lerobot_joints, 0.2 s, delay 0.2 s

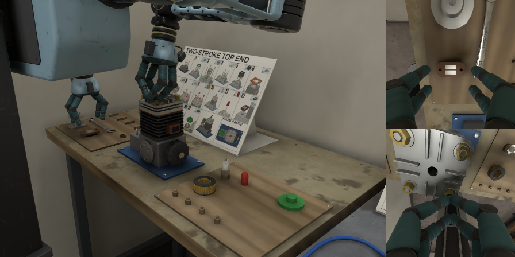R joints 78 16 -88 102 -84 92 -5, 315 19 198, -31 -1 -95, 3 -100 0, 0, tips 18 -8 127, 19 6 128, -19 4 130, -19 -4 129. L joints 90 80 -124 115 -106 59 28, 359 360 63, 0 0 -100, 98 -21 0, 64, tips 18 40 131, 19 -40 131, -19 -40 131, -19 40 131. Torso joints 842. Base. Camera -278 -561 412, 74 57 -34, 61 -79 0
{"right_j1.pos": 77.8, "right_j2.pos": 15.7, "right_j3.pos": -88.2, "right_j4.pos": 102.4, "right_j5.pos": -83.7, "right_j6.pos": 92.3, "right_j7.pos": -4.8, "right_grip.pos": 0, "right_thumb_x.pos": 17.6, "right_thumb_y.pos": -7.8, "right_thumb_z.pos": 127.2, "right_index_x.pos": 18.6, "right_index_y.pos": 5.6, "right_index_z.pos": 127.8, "right_middle_x.pos": -18.6, "right_middle_y.pos": 4.4, "right_middle_z.pos": 129.6, "right_ring_x.pos": -18.6, "right_ring_y.pos": -4.5, "right_ring_z.pos": 129.4, "left_j1.pos": 89.6, "left_j2.pos": 79.6, "left_j3.pos": -124.4, "left_j4.pos": 114.6, "left_j5.pos": -106.2, "left_j6.pos": 58.6, "left_j7.pos": 27.6, "left_grip.pos": 57, "left_thumb_x.pos": 18.3, "left_thumb_y.pos": 40.1, "left_thumb_z.pos": 131.3, "left_index_x.pos": 18.6, "left_index_y.pos": -39.9, "left_index_z.pos": 131.3, "left_middle_x.pos": -18.6, "left_middle_y.pos": -39.9, "left_middle_z.pos": 130.8, "left_ring_x.pos": -18.6, "left_ring_y.pos": 39.8, "left_ring_z.pos": 130.9, "t1.pos": 842.5, "forward.pos": 0.0, "left.pos": 0.0, "turn_left.pos": 0.0}

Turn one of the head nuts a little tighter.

{"right_j1.pos": 76.2, "right_j2.pos": 19.8, "right_j3.pos": -87.2, "right_j4.pos": 106.2, "right_j5.pos": -85.3, "right_j6.pos": 86.0, "right_j7.pos": 17.3, "right_grip.pos": 0, "right_thumb_x.pos": 18.2, "right_thumb_y.pos": 19.1, "right_thumb_z.pos": 108.6, "right_index_x.pos": 18.6, "right_index_y.pos": -34.2, "right_index_z.pos": 90.7, "right_middle_x.pos": -18.6, "right_middle_y.pos": -37.8, "right_middle_z.pos": 86.2, "right_ring_x.pos": -18.6, "right_ring_y.pos": 37.6, "right_ring_z.pos": 86.0, "left_j1.pos": 89.6, "left_j2.pos": 79.6, "left_j3.pos": -124.4, "left_j4.pos": 114.4, "left_j5.pos": -106.1, "left_j6.pos": 58.6, "left_j7.pos": 27.5, "left_grip.pos": 57, "left_thumb_x.pos": 18.4, "left_thumb_y.pos": 39.7, "left_thumb_z.pos": 131.1, "left_index_x.pos": 18.6, "left_index_y.pos": -39.7, "left_index_z.pos": 131.3, "left_middle_x.pos": -18.6, "left_middle_y.pos": -40.4, "left_middle_z.pos": 130.7, "left_ring_x.pos": -18.6, "left_ring_y.pos": 40.2, "left_ring_z.pos": 130.9, "t1.pos": 842.3, "forward.pos": 0.0, "left.pos": -0.1, "turn_left.pos": 0.0}
